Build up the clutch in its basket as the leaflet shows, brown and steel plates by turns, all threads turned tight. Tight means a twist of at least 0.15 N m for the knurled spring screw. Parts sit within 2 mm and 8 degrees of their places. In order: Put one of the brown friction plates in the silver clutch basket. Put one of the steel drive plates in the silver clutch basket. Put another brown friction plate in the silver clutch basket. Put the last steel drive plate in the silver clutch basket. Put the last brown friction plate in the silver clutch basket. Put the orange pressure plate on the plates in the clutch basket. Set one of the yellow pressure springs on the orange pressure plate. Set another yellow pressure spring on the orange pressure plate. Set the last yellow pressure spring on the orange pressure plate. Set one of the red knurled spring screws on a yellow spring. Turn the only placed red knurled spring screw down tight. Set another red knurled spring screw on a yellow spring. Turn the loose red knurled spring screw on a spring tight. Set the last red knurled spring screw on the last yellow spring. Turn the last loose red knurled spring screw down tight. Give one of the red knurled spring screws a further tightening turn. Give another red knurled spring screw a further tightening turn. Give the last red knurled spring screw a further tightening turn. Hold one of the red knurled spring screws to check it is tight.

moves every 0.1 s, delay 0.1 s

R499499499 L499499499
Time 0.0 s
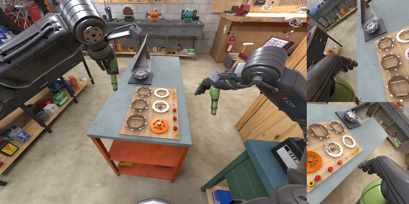C542 R553575335499600500477500597096t515488623i521606624m504606625r487607622l472604602e620567288 L466556345500600500522500403096t515512623i521394624m504394625r487393622l472396602e408538288

Rm500498500
Ri498500500m500481499r500489501l500498501
Ri496500500m500456485r500458494l502476507
Ri495500500m502444462r502436467l506446496
Rm502458456r503448447l507438468
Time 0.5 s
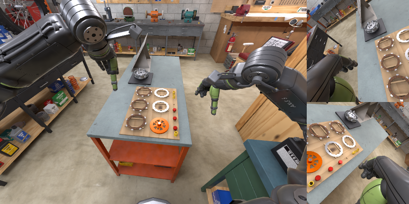C542 R553575335499600500477500597087t515488623i518605624m504574618r487579621l473590608e620567288 L466556345500600500522500403096t515512623i521394624m504394625r487393622l472396602e408538288

Ri498500500m502481468r502475456l504461454
Rl502488462
Rm500499493
Rt500501500i499499500m500500495r500501495l501501494 L499499498
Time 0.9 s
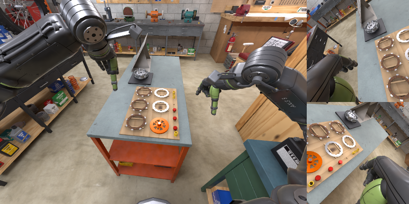C542 R553575335499600500477500597072t515488623i516605624m506543579r490539571l478539563e620567288 L466556345500600500522500403096t515512623i521394624m504394625r487393622l472396602e408538288

Rt500511501i499489501 L493499493e493496495
Rt500514501l500500499 L484499485e481491486
R499498498t500514499i500485496 L473498476e472492479
Rt500511493i500487489 L465498469e464492470
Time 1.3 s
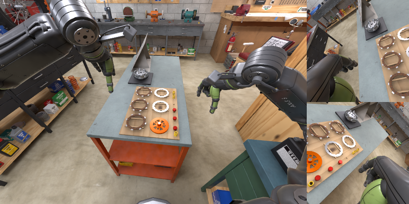C542 R553576335499600500477500597055t515499624i515595625m506544574r490540567l479539560e619567287 L461555341500600500522500403096t515512623i521394624m504394625r487393622l472396602e404537285

Rt500513485i501486483 L461499465e462497466
Rt500511485i501489487 L461499464e465504466
Rt501512489i502490493 L462499465e468507465
Rt501507496i500501500 L463500466
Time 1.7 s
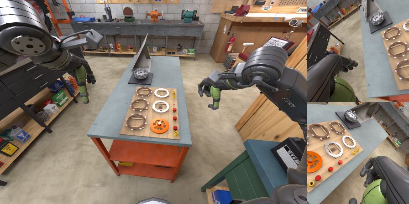C542 R553575335499600500477500597030t516515610i516577608m506544574r490540567l479539560e620567288 L445555327500600501522501403096t515512623i521394624m504394625r487393622l472396602e389536271

Rt501510496i501493497m500500499r500500498l500500499 L468499471
Rt501504499i501495500m501500500r500500499l501500500 L476499478
L486499487
Ri500498501m500500501r500500501l500500501 L495499494
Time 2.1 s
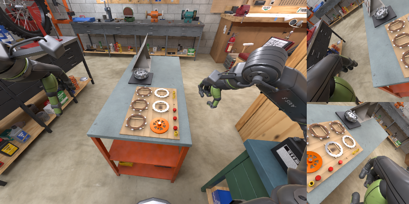C542 R553575335499600500477500597018t517524606i517570607m506544574r490540565l479539559e620567288 L433555317500600501523501403096t515512623i521394624m504394625r487393622l472396602e379539257

L499499498
Rt499501499i500497498m499500500
Rt500509497i501490496m500500497r500500497l500500498
Rt500501500i500501500m500500499r500500499l501500500 L500499499
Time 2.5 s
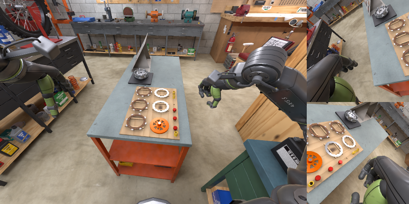C542 R553575335499600500477500597017t517524606i517568607m506544574r490540566l478539560e620567288 L432555316500600500522500403096t515512623i521394624m504394625r487393622l472396602e377539255

Rm500500501
R499498497m500500502r500500501 L500498498
Rr500500501
R500498498
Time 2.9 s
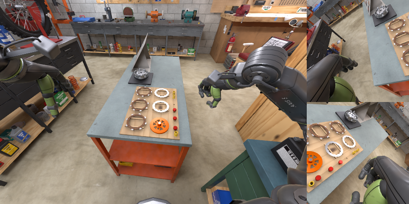C542 R553575335499600500477500597016t517525606i517569607m506543574r490540566l479539560e620567288 L433555316500600500522500403096t515512623i521394624m504394625r487393622l472396602e378539256

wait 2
R500498499 L500498499
R500494499e500495500 L500494499e500494499
R500487499e500487500 L500487499e500487499
R500479499e499482502 L499479498e500482500
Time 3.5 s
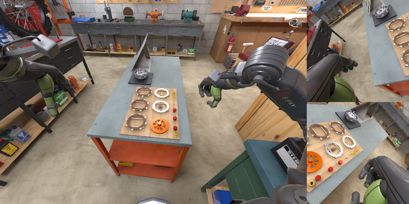C542 R553575335499600500477500597017t517525606i517569607m506543574r490540566l479539560e620567288 L433555316500600500522500403096t515512623i521394624m504394625r487393622l472396602e378539256

R500475499e497481504 L500475498e501479501
R499478499e498482502 L500478499e500481501
R499478498e500480500 L500479499e500480500
R499479498e500479499 L500479498e500480500
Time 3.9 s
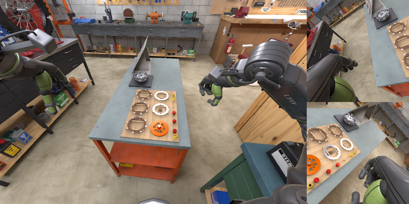C542 R553573335499600500477500597017t517525606i517569607m506543574r490540566l479539560e619567289 L433553316500600500522500403096t515512623i521394624m504394625r487393622l472396602e378538256

R500478498e500479499 L500478498e500479499
R500478499e500479500 L500479499e500479500
R500479499e500480500 L499480499e500480500
R500484499e502481497 L499483499e499482499
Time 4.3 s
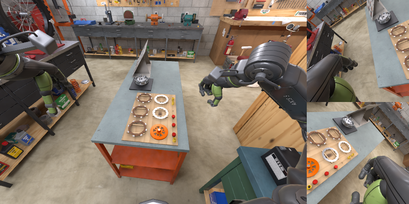C542 R553573335499600500477500597017t517525606i517569607m506543574r490540566l479539560e619567289 L433553316500600500522500403096t515512623i521394624m504394625r487393622l472396602e378538256

R500491499e502486496 Le499488499
L500497498
hold
hold
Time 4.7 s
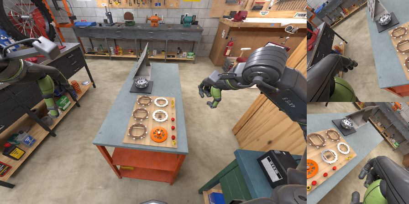C542 R553575335499600500477500597017t517525606i517569607m506543574r490540566l479539560e620567287 L433556315500600500522500403096t515512623i521394624m504394625r487393622l472396602e377539255

hold
hold
B501502500
B503507500
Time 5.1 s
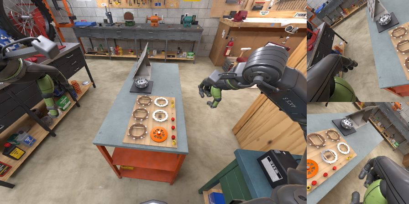C542 R553575335499600500477500597017t517525606i517569607m506543574r490540566l479539560e620567287 L432555315500600500522500403096t515512623i521394624m504394625r487393622l472396602e377539255

B507514500
L496500499500500499500 B510520499
B513527499
B516533499
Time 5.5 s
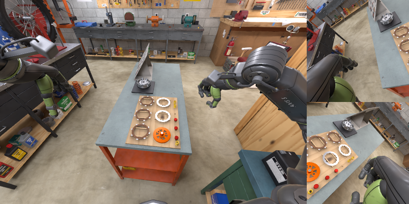C542 R552575335499600500477500597017t517525606i517569607m506543574r490540566l479539560e620567288 L432555315500600500522500403096t515512623i521394624m504394625r487393622l472396602e378539255

B518538499
B521543499
B523548499
B525552499
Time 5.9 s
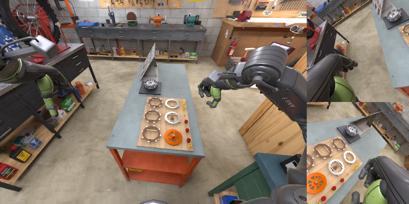C542 R553575335499600500477500597017t517525606i517569607m506543574r490540566l479539560e622567288 L432555316500600500522500403096t515512623i521394624m504394625r487393622l472396602e379539254

B527556499
B529559499
B530562499
B530564499
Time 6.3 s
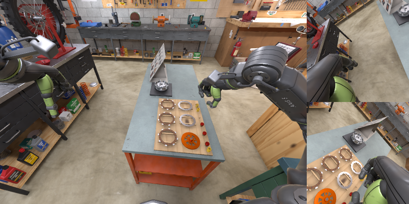C542 R553575335499600500477500597017t517525606i517569607m506543574r490540566l479539560e623567287 L432555316500600500522500403096t515512623i521394624m504394625r487393622l472396602e381539254

B531565498
L500499498 B532565498
B532566498
B531565499
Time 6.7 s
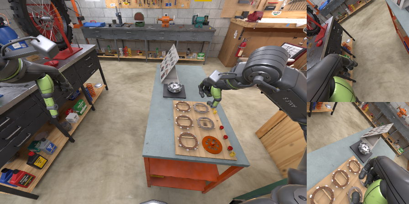C542 R553575335499600500477500597017t517525606i517569607m506543574r490540566l479539560e624567287 L433555315500600500522500403096t515512623i521394624m504394625r487393622l472396602e381539254

R499499499 B530564499
B530562499
B529559498
B527556499
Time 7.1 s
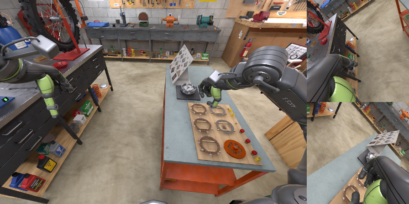C542 R553575334499600500477500597017t517525606i517569607m506543574r490540566l479539560e624567287 L433555315500600500522500403096t515512623i521394624m504394625r487393622l472396602e381539254

B525552499
B523548499
B521543499
B518538499
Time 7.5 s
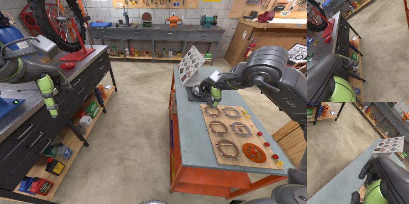C542 R553575334499600500477500597017t517525606i517569607m506543574r490540566l479539560e623567287 L433555315500600500522500403096t515512623i521394624m504394625r487393622l472396602e381539254

B515532499
B513526499
B510520500
B507514500
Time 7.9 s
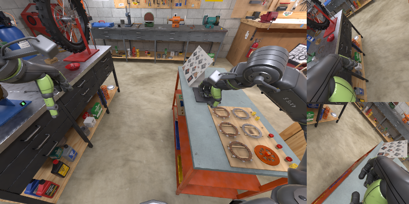C542 R553575334499600500477500597017t517525606i517569607m506543574r490540566l479539560e622567287 L433555315500600500522500403096t515512623i521394624m504394625r487393622l472396602e380539255

B503508500
B502503498
B505502495
B510504489
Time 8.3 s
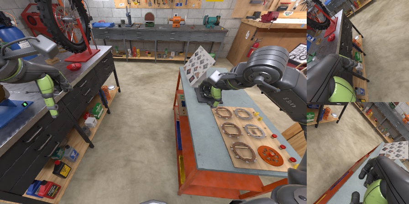C542 R553575334499600500477500597017t517525606i517569607m506543574r490540566l479539560e621567288 L433555315500600500522500403096t515512623i521394624m504394625r487393622l472396602e378539255

B516507482
B522510476
B528513471
B533515465
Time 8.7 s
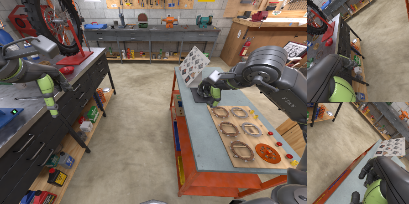C542 R553575335499600500477500597017t517525606i517569607m506543574r490540566l479539560e619567289 L432555316500600500522500403096t515512623i521394624m504394625r487393622l472396602e378539253

B537516459
B541517455
B545519451
B550521447
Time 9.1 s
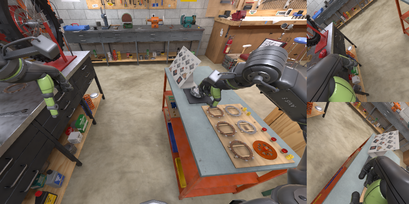C542 R553575335499600500477500597017t517525606i517569607m506543574r490540566l479539560e620567288 L433555316500600500522500403096t515512623i521394624m504394625r487393622l472396602e379539251

B553522443
B556523439
B559524436
B561525434
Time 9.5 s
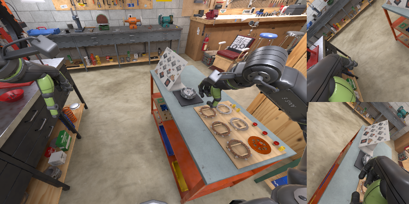C542 R553575335499600500477500597017t517525606i517569607m506543574r490540566l479539560e621567288 L433555316500600500522500403096t515512623i521394624m504394625r487393622l472396602e379539250

B563525433
B564526432
B564526431
B564526431
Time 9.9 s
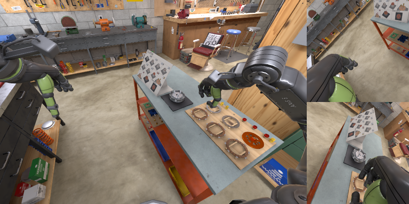C542 R553575335499600500477500597017t517525606i517569607m506543574r490540566l479539560e621567288 L433555316500600500522500403096t515512623i521394624m504394625r487393622l472396602e379539249

B564526431
B563525432
B562525433
B560524436
